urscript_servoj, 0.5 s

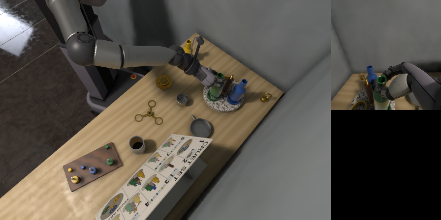R joints 95 51 64 92 25 35 -31, 665 -178 183, 54 56 -63, 72 -70 0, 18, tips 12 23 104, 20 54 105, 5 54 106, -8 36 47. Torso joints 834. Base. Camera 617 -675 873, -13 39 -91, 95 33 0
servoj([1.6604, 0.8985, 1.1235, 1.6014, 0.4317, 0.6030, -0.5434])
rq_move(198)
set_thumb([0.012, 0.023, 0.104])
set_index([0.020, 0.054, 0.105])
set_middle([0.005, 0.054, 0.106])
set_ring([-0.008, 0.036, 0.047])
set_torso([0.834])
set_base([0.000, 0.000, 0.0000])

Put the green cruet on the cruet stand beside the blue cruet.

servoj([1.6239, 0.8980, 1.1292, 1.5897, 0.3816, 0.5928, -0.5079])
rq_move(245)
set_thumb([0.014, 0.037, 0.100])
set_index([0.019, 0.048, 0.103])
set_middle([0.005, 0.047, 0.103])
set_ring([-0.008, 0.035, 0.047])
set_base([0.000, 0.000, 0.0006])
